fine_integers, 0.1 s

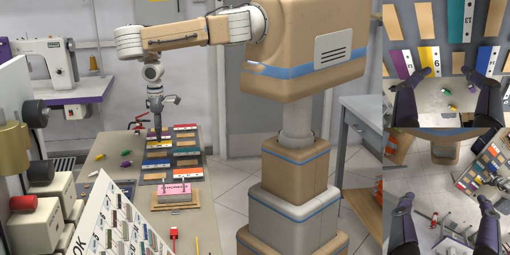R 284 30 527, 0 0 -100, 0 100 0, 126, tips 0 -74 146, 0 74 147. L 318 383 75, -1 0 -100, -82 57 0, 60, tips 0 39 146, 0 -38 146. Base. Camera -804 1058 623, 75 -55 -38, -61 -79 -6
28374,3005,52738,0,-31393,24,12610,0,-7439,14612,0,7363,14674,31775,38310,7480,14485,-27823,-46,6036,0,3870,14563,0,-3826,14634,0,0,0

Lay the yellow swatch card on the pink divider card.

28403,2970,52733,5,-31377,24,12610,0,-7436,14613,0,7360,14675,35122,36658,5306,14493,-27919,8,6082,0,3820,14564,0,-3858,14637,-1,1,1
